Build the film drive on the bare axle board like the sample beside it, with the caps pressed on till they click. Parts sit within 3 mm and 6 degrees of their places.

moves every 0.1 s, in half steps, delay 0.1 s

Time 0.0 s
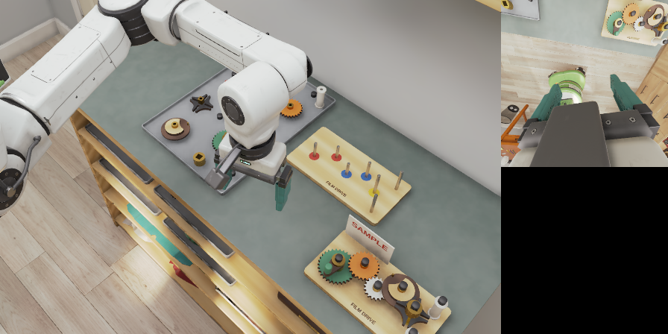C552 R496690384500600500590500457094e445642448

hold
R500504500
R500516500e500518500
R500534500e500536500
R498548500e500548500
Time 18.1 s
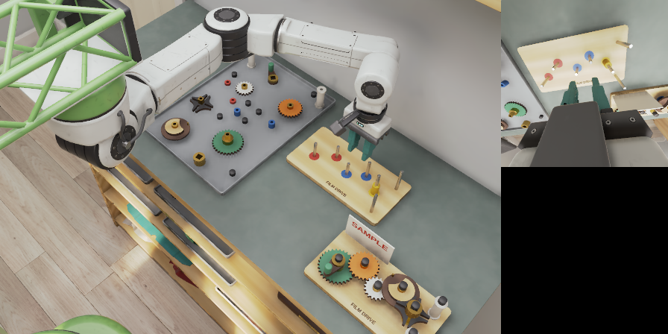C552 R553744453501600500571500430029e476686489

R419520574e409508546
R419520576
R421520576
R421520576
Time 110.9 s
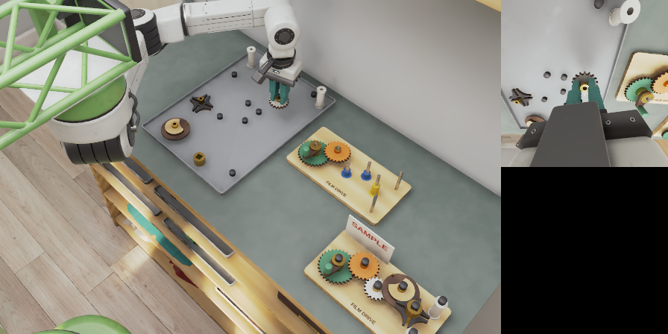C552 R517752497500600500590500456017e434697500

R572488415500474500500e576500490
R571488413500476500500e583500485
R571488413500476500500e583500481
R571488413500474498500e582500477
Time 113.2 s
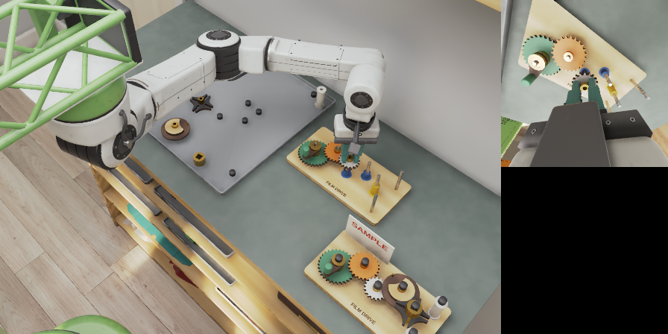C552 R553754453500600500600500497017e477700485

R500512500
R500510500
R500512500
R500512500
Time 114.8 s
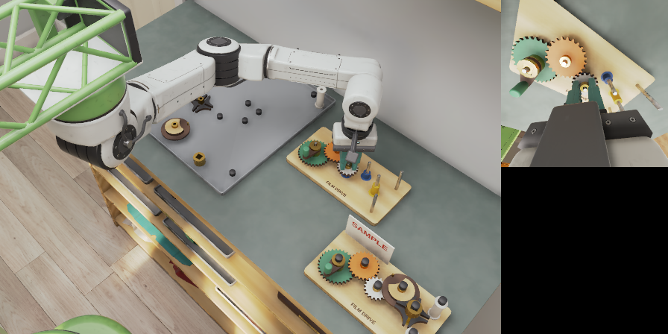C552 R554761453500600500600500496017e477704484

R500508500
R500504500
R500504500
hold
R500500500
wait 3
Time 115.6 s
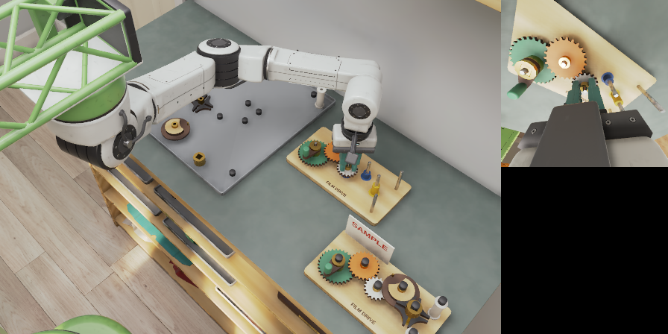C552 R554762453500600500600500496017e477704483

hold
hold
R500500500500500500512
hold
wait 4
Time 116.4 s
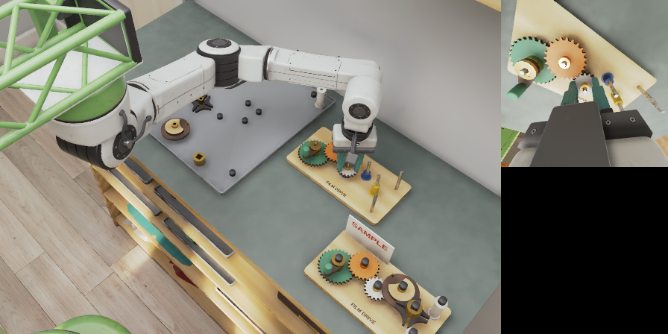C552 R554762453500600500600500496029e477704483

R498496500
R498486500
R498472500
R487454504500502500500
R472440510500506500500
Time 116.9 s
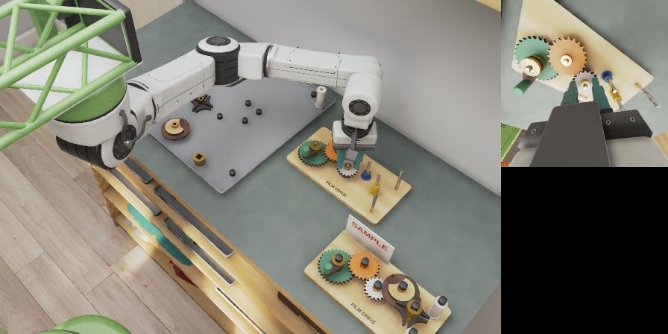C552 R552755453500600500600500495029e476702485

R443444520500512500500
R418460527500518500500e429484543
R402480535500520500500e411492544
R398494534500520500500e402500539
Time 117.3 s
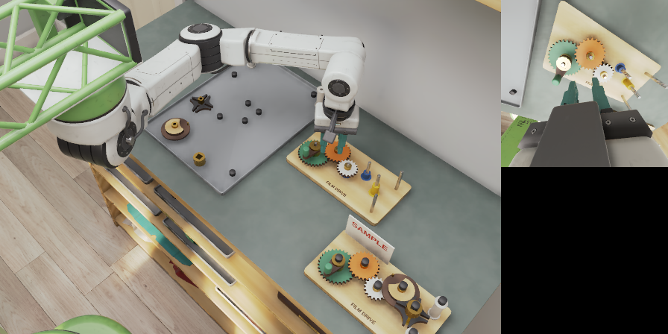C552 R537748458501600500599499485029e463699493

R396502536500520502500
R394504536500522502500
R396506536500522502500
R396506534500522500500e387502515
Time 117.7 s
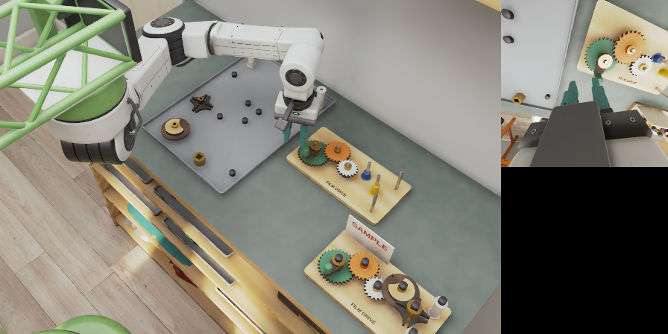C552 R513749467500600500595500468029e441701498

R396506534500520500500e386496508
R396504536500520502500e385496500
R398504536500522502500e384496492
R398504534500522502500e383492486
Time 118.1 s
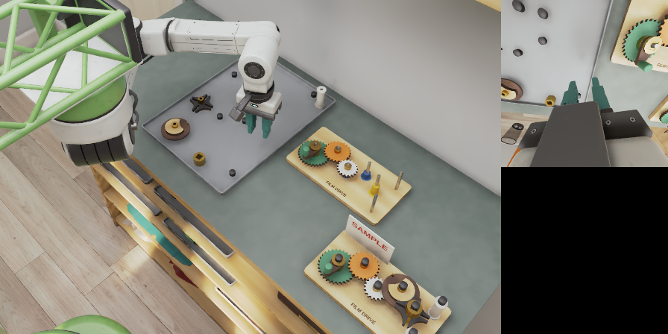C552 R494750473500600500590500456029e416700498

R396504534500520502500
R396504536500520500500
R396504536500522500500
R398504536500522500500
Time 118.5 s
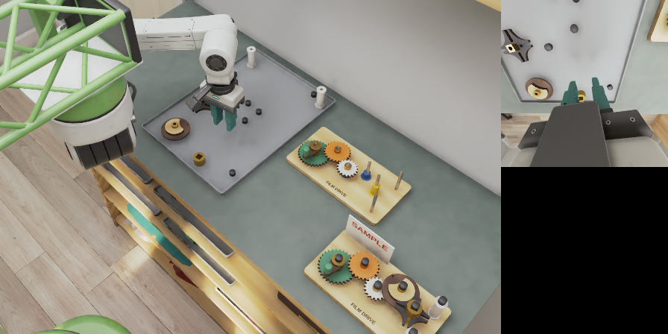C552 R472751480501600500582500442029e391699491

R398504534500520502500e394480447
R398508534500520502500e399476442
R405516533500520500500
R415526531500518500500
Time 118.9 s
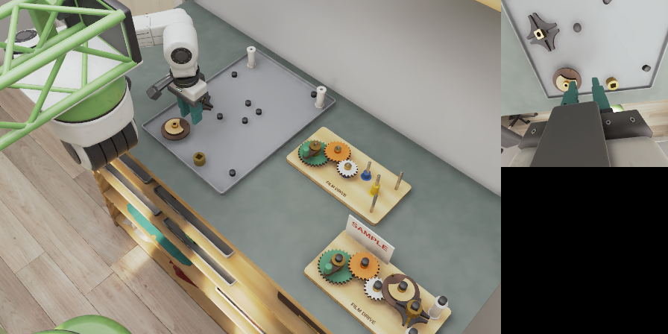C552 R452753487500600500572500431029e369696479

R443530520500512500500
R470528510500506502500
R492518503
hold
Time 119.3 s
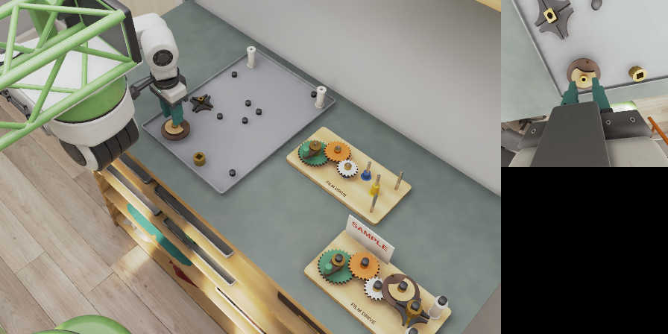C552 R444759490500600500568500427029e363697473

R500500500
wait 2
R500504500
R500512500
R500522500
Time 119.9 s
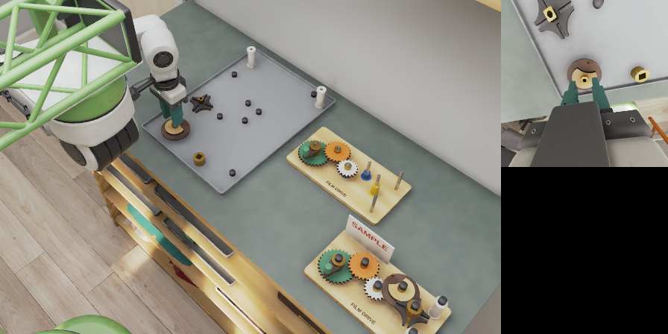C552 R443760490500600500568500427029e363698472

R500528500
R500524500
R500516500
hold
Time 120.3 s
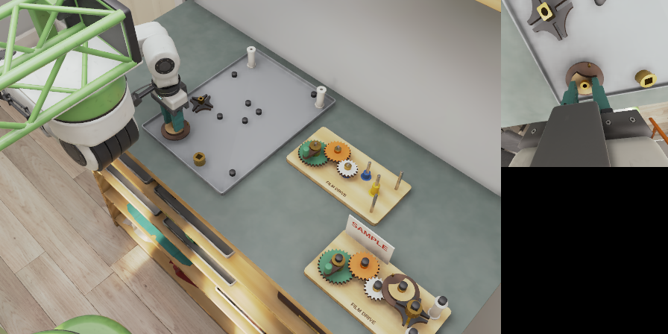C552 R443765490500600500568500427029e363701472

hold
hold
R500500500
hold
hold
R500500500500500500471
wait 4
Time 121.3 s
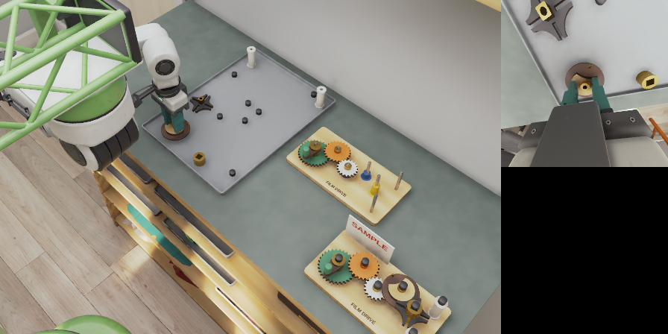C552 R443765491500600500568500427027e363701472

hold
hold
hold
R500492498
R502478498
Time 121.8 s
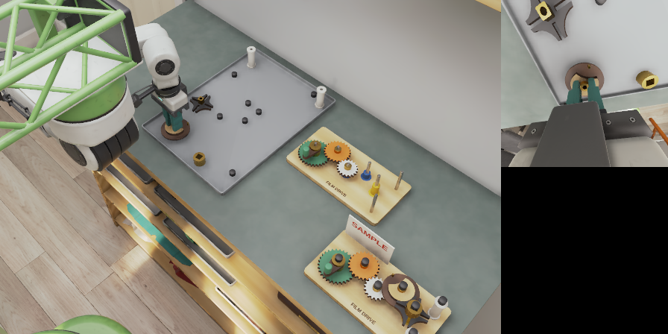C552 R443765491500600500568500427016e363701472

R519462495500494500500
R544448486500484500500e529484536
R568448477500476500500e555486554
R585458471500468500500
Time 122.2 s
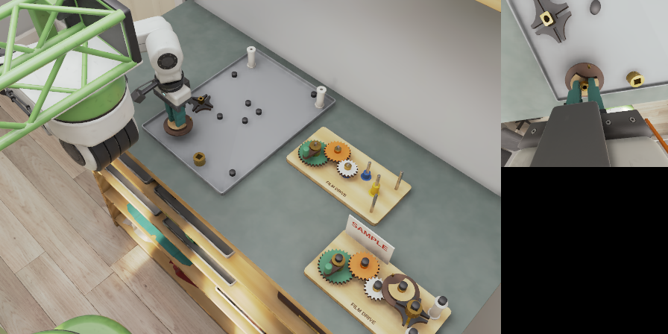C552 R451755488500600500575500434016e370698479

R597470467500464500500
R602478466500462500500
R602482466500462500500
R602484466500462500500e612508548
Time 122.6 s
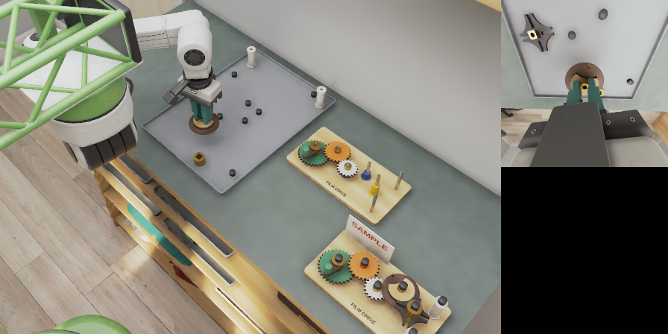C552 R469751482500600500588500453016e391701491

R602484466500462500500e615480546
R602482466500462498500e614464540
R600482465500462498500
R602482466500462498500
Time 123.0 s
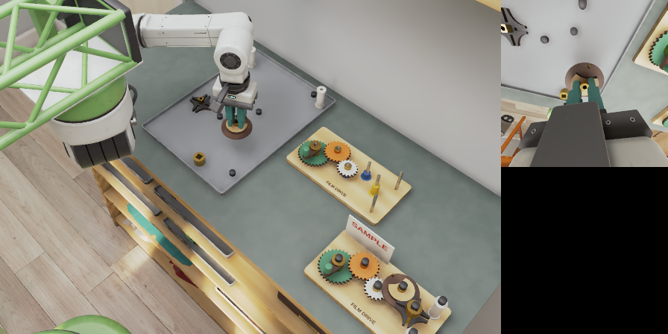C552 R491747475500600500598500479016e415696499

R602484466500462500500
R602484466500462500500e617492500
R599484467500462500500
R601482468500462498500
